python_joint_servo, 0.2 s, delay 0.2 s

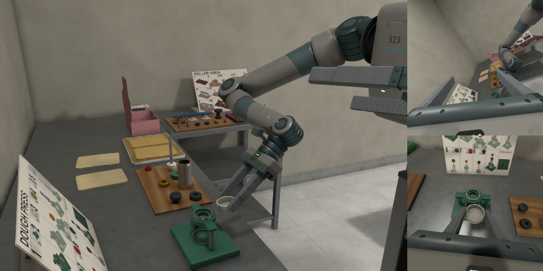R joints 55 43 -98 134 4 -89 -82, 536 -165 113, 72 2 -69, -1 -100 -5, 55. L joints 24 28 11 132 -79 77 -46, 489 152 477, 28 -96 -7, -87 -22 -44, 128. Torso joints 837. Base. Camera 885 560 583, -34 -88 -33, -93 36 -1
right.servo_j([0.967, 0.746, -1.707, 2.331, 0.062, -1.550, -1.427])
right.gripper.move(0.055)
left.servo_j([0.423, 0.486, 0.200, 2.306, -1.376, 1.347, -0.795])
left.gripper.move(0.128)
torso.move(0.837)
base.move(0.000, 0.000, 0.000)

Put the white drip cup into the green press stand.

right.servo_j([0.890, 0.776, -1.813, 2.221, -0.206, -1.347, -1.468])
right.gripper.move(0.051)
left.servo_j([0.422, 0.485, 0.200, 2.305, -1.376, 1.347, -0.796])
